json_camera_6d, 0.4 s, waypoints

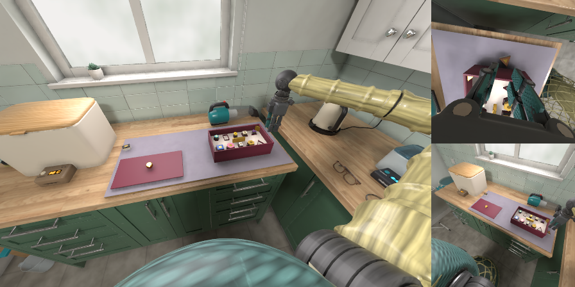R 294 -90 763, -1 74 67, 7 67 -74, 30. Base. Head -20 42. Camera 582, 0 -74 -67
{"arm": {"position": [0.294, -0.090, 0.763], "rotation": [0.998, -0.039, 0.054, 0.067, 0.670, -0.739], "gripper": 0.030}, "base": [0.000, 0.000, 0.000], "head": [-0.354, 0.736]}

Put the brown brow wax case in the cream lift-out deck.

{"arm": {"position": [0.308, -0.079, 0.774], "rotation": [0.999, -0.037, 0.040, 0.055, 0.669, -0.741], "gripper": 0.030}, "base": [0.000, 0.000, -0.001], "head": [-0.354, 0.736]}
